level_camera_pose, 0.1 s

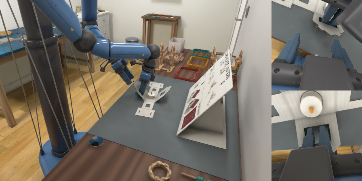R 47 531 925, -18 98 5, -27 0 -96, 14. L -22 489 968, 60 79 -16, -13 -9 -99, 71. Base. Camera 568, 1 50 87, 100 -2 0
R512633481482598505473500404014 L495622492560579484487491401071 B500500500

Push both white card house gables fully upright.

R512632481482598505473500404012 L493618497553584486499484401071
